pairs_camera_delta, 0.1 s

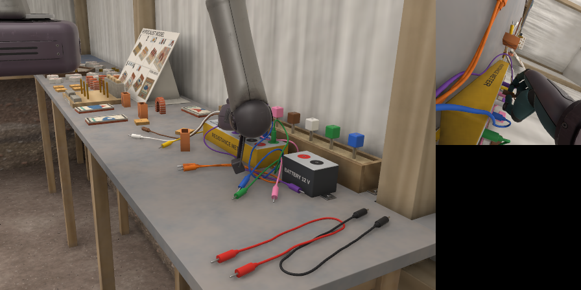R 73 -48 1049, 51 6 86, -84 -20 51, 0, tips 17 39 105, 18 59 106, 6 45 63, -10 42 56, -22 41 51. Base. Camera 352, 1 -95 -31

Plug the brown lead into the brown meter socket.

position x=+1 y=+11 z=+2 rotation rx=-0.1 ry=+0.0 rz=+0.0 thumb thumb_x=+3 thumb_y=+19 thumb_z=-13 index index_x=+4 index_y=-20 index_z=-13 middle middle_x=+0 middle_y=+0 middle_z=+0 ring ring_x=+0 ring_y=+1 ring_z=+0 little little_x=+0 little_y=+1 little_z=+0 | base forward=+0 left=+0 turn_left=+0.0
